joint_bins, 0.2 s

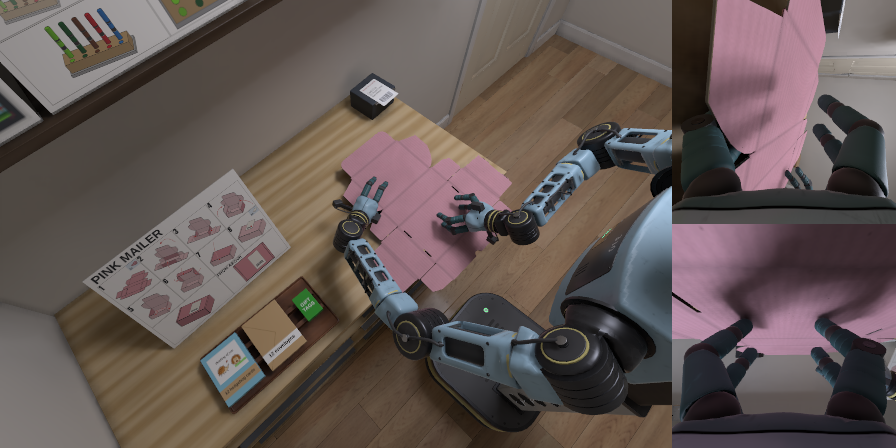R joints 38 34 -92 120 -15 -87 3, 420 -69 833, 79 -2 -62, 2 100 0, 64, tips 19 -40 131, 19 40 131, -19 40 131, -19 -40 131. L joints 41 19 -41 54 103 -52 95, 618 46 855, 31 -85 -43, 8 -42 90, 70, tips 19 43 131, 19 -43 131, -19 -44 131, -19 43 131. Torso joints 718. Base. Camera 255 477 1774, 37 -27 -89, -71 -70 -8

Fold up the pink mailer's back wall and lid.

126 127 126 122 122 131 130 145 128 128 128 128 128 128 128 128 128 128 128 128 129 127 128 125 128 127 127 159 128 128 128 128 128 128 128 129 128 128 128 128 128 128 128 128
